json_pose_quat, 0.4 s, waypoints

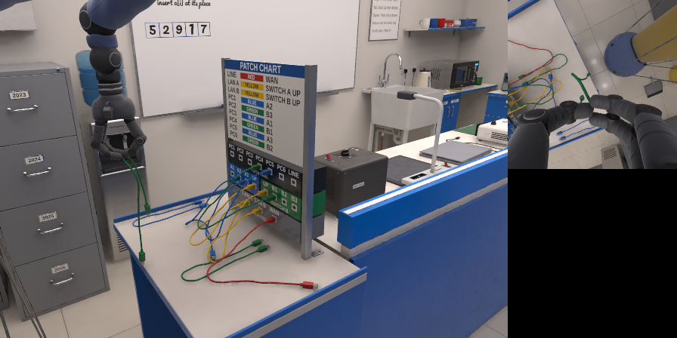R 474 -21 1143, 1 0 -100, -86 52 -1, 0, tips 0 -10 159, 15 5 160, -15 5 161. Base. Camera 182 -1051 1464, 55 76 -34, 80 -59 -2
{"arm": {"position": [0.474, -0.021, 1.143], "rotation": [0.003, -0.492, 0.871, -0.002], "gripper": 0.000, "thumb": [0.000, -0.010, 0.159], "index": [0.015, 0.005, 0.160], "middle": [-0.015, 0.005, 0.161]}, "base": [0.000, 0.000, 0.000]}

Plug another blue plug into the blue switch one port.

{"arm": {"gripper": 0.001, "thumb": [0.000, 0.002, 0.151], "index": [0.015, -0.005, 0.154], "middle": [-0.015, -0.006, 0.154]}}
